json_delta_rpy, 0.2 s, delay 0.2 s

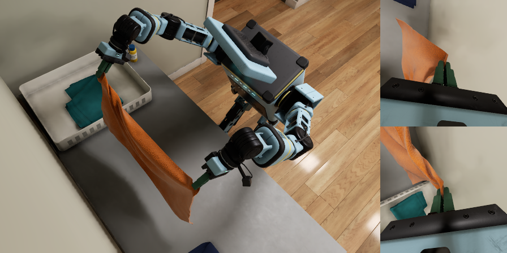R 726 -280 506, 71 0 -70, 70 0 71, 4. L 726 286 504, 70 -14 -70, 70 0 71, 4. Base. Camera 996 491 1367, -38 -37 -84, -76 64 6

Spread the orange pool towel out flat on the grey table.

{"right": {"grip": 0.05}, "left": {"grip": 0.00}}
